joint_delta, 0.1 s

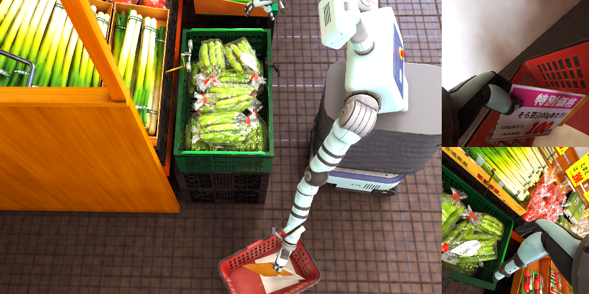R joints 136 78 -75 127 -133 110 -131, 548 -154 880, 0 0 -100, 99 -11 0, 81, tips 13 -10 103, 18 89 104, 3 90 105. L joints 46 24 127 26 -67 14 28, 350 659 250, 20 24 -95, -4 -97 -25, 1, tips 12 -34 103, 18 -47 104, 3 -48 105. Torso joints 22. Camera 463 981 2228, 10 -39 -92, -99 -16 -4

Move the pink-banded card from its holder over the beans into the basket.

R500499500499500500500500 L499500499501501497502502t500501500i500498500m500498500
